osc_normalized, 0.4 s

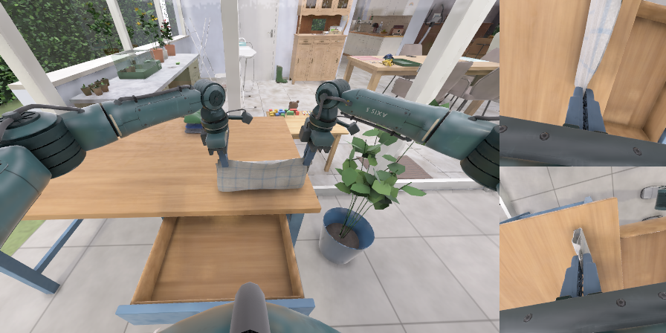R 575 -178 955, 5 9 -99, -100 -3 -6, 4. L 565 77 956, 6 -9 -99, -100 -3 -5, 3. Base. Head 0 39. Camera 115 0 1305, 78 0 -63, 0 -100 0

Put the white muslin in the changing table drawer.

[-0.147, 0.155, 0.049, 0.002, -0.016, 0.000, 0.89, -0.147, 0.159, 0.052, -0.002, -0.015, 0.001, 1.00, 0.000, 0.000, 0.000, 0.000, 0.000]
